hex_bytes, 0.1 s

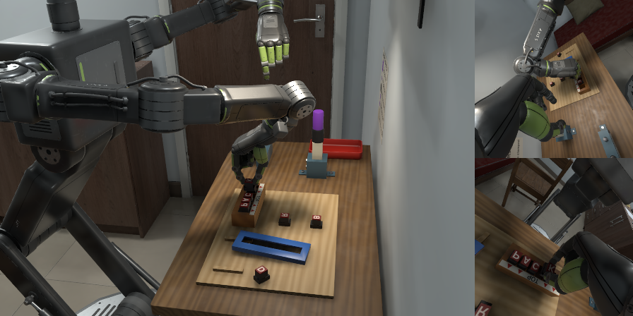R -1 541 978, -1 100 1, -97 -2 24, 5, tips 16 33 124, 16 61 125, 7 45 63, -10 43 56, -22 41 51. L 53 342 1163, 0 100 1, 3 -1 100, 20, tips 15 -22 124, 15 -71 125, 7 -43 74, -10 -40 66, -21 -39 60. Base. Camera 625, -2 44 90, 100 5 0

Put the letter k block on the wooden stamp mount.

8057FE817800800800FFF800800800800800800800800800800800800800800800800800800800800800CB9800800800800800800800800800800800800800800800800800800
